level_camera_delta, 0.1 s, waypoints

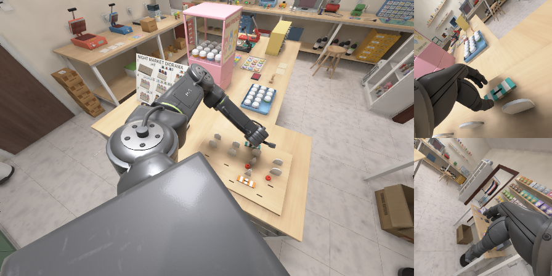R 549 161 -134, 32 92 21, 78 -38 50, 81, tips 13 -10 103, 18 89 104, 3 90 105, -11 90 102, -24 88 86. L 233 595 419, 1 100 5, -31 5 -95, 35, tips 12 -16 105, 20 -63 106, 5 -63 106, -8 -34 55, -17 -33 50. Base. Head 57 54. Camera 1473, 0 80 59, 100 0 0

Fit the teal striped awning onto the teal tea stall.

R500500500499499502500t500500500r500500500 L500501500501500500501t500500500i500499500m500500500r500500500l500500500 B500500499 E499500
